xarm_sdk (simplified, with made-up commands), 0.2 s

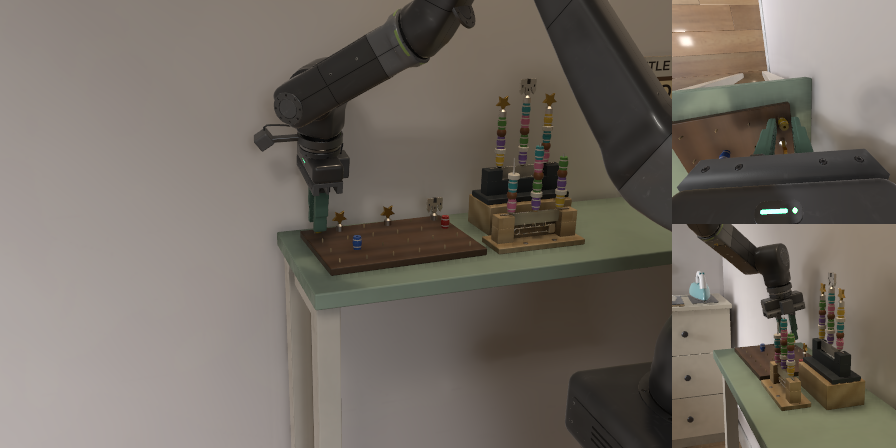R 553 370 875, 20 1 -98, 98 7 20, 21. Camera -578 574 1262, 93 -19 -33, -21 -98 -1
arm.set_servo_cartesian([552.7, 370.2, 874.7, 168.2, 0.3, 93.9])
arm.set_gripper_position(166)

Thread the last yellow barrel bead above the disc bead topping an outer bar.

arm.set_servo_cartesian([552.8, 369.4, 873.8, 168.1, 0.2, 93.9])
arm.set_gripper_position(73)
